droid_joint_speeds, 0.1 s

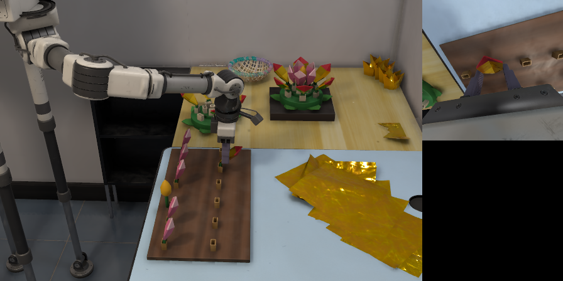R joints 49 95 -106 90 97 -77 33, 782 -55 68, -5 0 -100, 11 -99 0, 43. Torso joints 609. Base. Camera 999 -1337 942, -17 83 -54, 98 18 -3

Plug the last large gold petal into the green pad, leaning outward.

[0.02, 0.06, 0.07, 0.03, 0.05, -0.07, 0.00, 0.61, 0.001, 0.000, 0.000, 0.00]
